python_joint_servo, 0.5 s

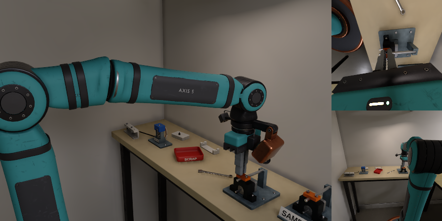R joints 59 -10 111 0 78 71, 315 -426 87, 0 0 -100, 76 -65 1, 6. Camera -504 -324 526, 94 13 -31, 13 -99 -1
arm.servo_j([1.033, -0.167, 1.933, 0.001, 1.368, 1.242])
arm.gripper.move(0.006)

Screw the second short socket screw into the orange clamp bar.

arm.servo_j([1.034, -0.164, 1.931, 0.001, 1.376, 2.497])
arm.gripper.move(0.000)
